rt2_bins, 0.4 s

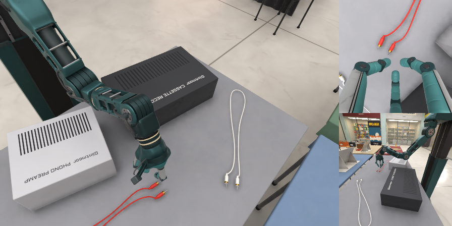R 621 43 895, 1 0 -100, -99 17 -1, 24, tips 0 -21 152, 17 10 152, -18 10 152. Base. Camera 838 -147 1563, -41 46 -79, 70 71 6

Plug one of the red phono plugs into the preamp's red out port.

0 128 128 123 128 128 128 213 128 128 128 128 128 128 128 128 128 128 128 128
